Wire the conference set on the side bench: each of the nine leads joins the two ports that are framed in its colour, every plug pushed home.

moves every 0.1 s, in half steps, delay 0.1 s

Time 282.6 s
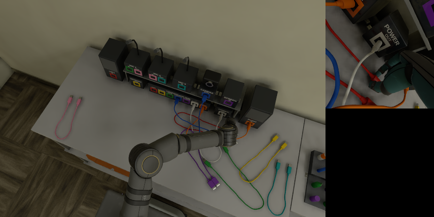C565 R574745344514599494540500592004t513528605i513552606m505536562e489676295

Rt500505498i501493498m500500499
Rt501510496i502488496m500500497
Rt501514495i502487495
Rm500500497
Ri502487495m500500497
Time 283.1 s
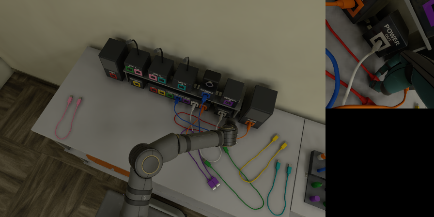C565 R574745344514599494540500592002t513529604i513550605m505537560e489676295

hold
Rt502513496m500500497
hold
hold
R502490499t502517494i503484494m500500498
R502480496t502518493i503483493m500500498
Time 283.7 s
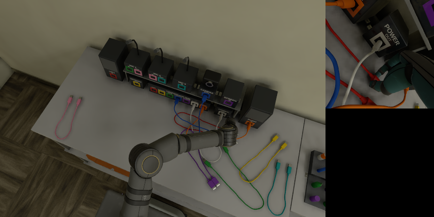C565 R574744344514599494540500592002t513529604i513550605m505537555e489676295

R502464493
R502454489500502500500i503482493m500501498
R504448485500504500500
R501444482500506500500
R498440474500512500500
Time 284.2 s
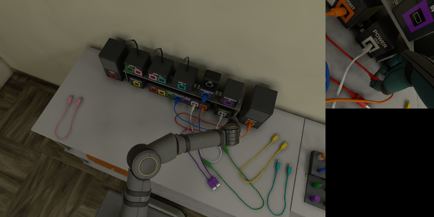C565 R575735341514599494542500591002t513530604i513550605m505538553e488672293

R496436468500518500500
R494434465501520502500
R494434462501522502500
R491436457498526501500
R485438454498530501500
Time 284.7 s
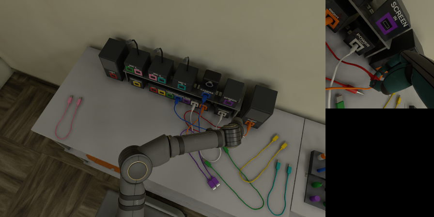C565 R573720333513599492556500583002t513530604i513550605m505538553e481666290

R478442447500536500500
R471448441500540500500
R474458445500538500500
R478466457498532501500
R483472463498526501500
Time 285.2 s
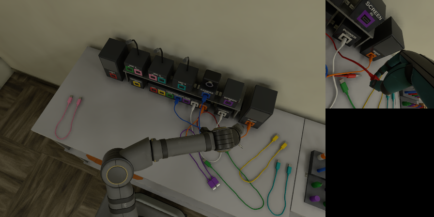C565 R567709321510599489576499564002t513530604i513550605m505538553e469664287

R485474466498524501500
R482476466500524500500e469516505
R483476468500524500500
R482476466499524498500
R482476466498524501500
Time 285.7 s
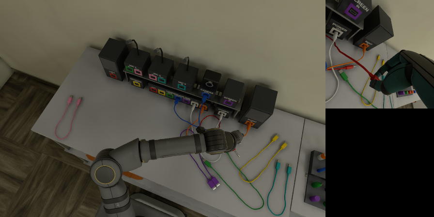C565 R563704313508599487587499549002t513530604i513550605m505538553e462667288

R477480470498526501500
R473484473498530501500
R469486475500532500500
R468488477500532500500
R466490478500532500500e473536510
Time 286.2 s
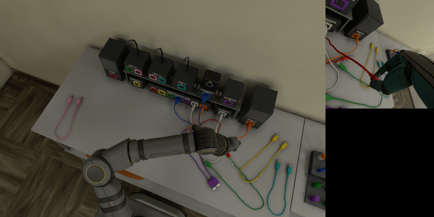C565 R557700307504599486596500528002t513530604i513550605m505538553e456672289

R464492479498534501500e474540512
R463492480500534500500
R462494479500534500500e476524501
R462494479500534500500e472512493
R462494479498534501500e477504490
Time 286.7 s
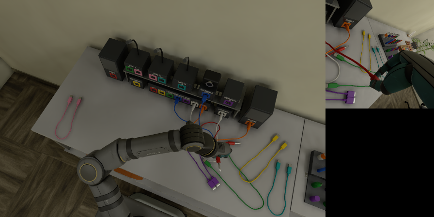C565 R548698302501599486600499502002t513530604i513550605m505538553e450679290

R462494479498534501500e476500485
R462494479498534501500e478498484
R463492480500536500500e479498486
R464492482500534500500
R476494488500522500500
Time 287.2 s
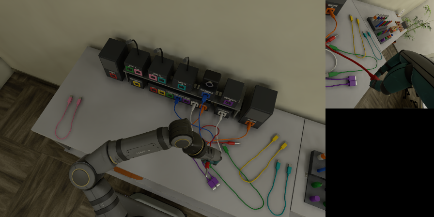C565 R539697298497599486597499475002t513530604i513550605m505538553e445679287

R490498493
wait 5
R503500500
hold
hold
R486508505500512500500e495500496
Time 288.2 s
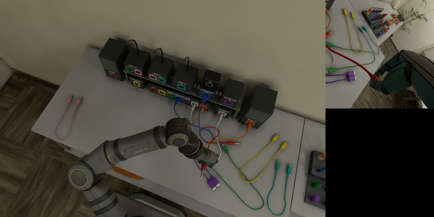C565 R537697297496599486596499471002t513530604i513550605m505538553e444680287

R472514509500522500500e486502491
R458520511500530500500e480502487
R454520512500532500500e482500486
R454520512501532502500e485498486
R455520513501532502500e488496487
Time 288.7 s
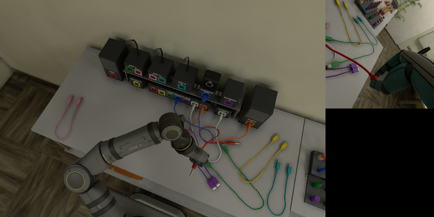C565 R529701299493599487588499452002t513530604i513550605m505538553e440680284

R455520513500532503500e489496488
R456520511498532501500e490492487
R454522512500530500500e489492486
R457522512500530500500e492488486
R458522514500530500500e496488488
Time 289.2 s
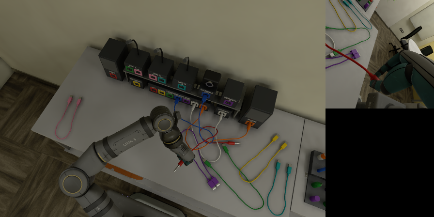C565 R518706302491599489573500432002t513530604i513550605m505538553e438678281

R460522513501530502500e498488491
R460524513501528502500e499496496
R459526515501528502500e499496496
R455538523498530501500t503517493i503482492e503492498
R449552533498534501500e507490500
